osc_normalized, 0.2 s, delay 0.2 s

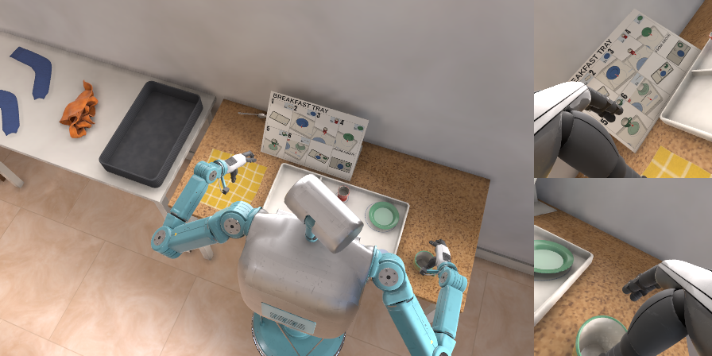R 281 -402 109, 11 30 -95, 99 -9 9, 96, tips 15 -11 124, 21 104 125, 4 104 125. L 348 371 192, 23 -11 -97, -88 40 -26, 96, tips 15 12 123, 21 -106 124, 4 -106 125. Base. Camera -419 -98 1847, 41 20 -89, 36 -93 -4

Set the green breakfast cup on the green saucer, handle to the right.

[0.000, -0.001, -0.028, 0.000, 0.000, 0.000, -1.00, 0.000, 0.000, 0.000, 0.000, 0.000, 0.000, 0.000, 0.000, 0.000, 0.000, 0.000, 0.000, 0.000, 0.000, 0.000, -1.00, 0.000, 0.000, 0.000, 0.000, 0.000, 0.000, 0.000, 0.000, 0.000, 0.000, 0.000, 0.000]
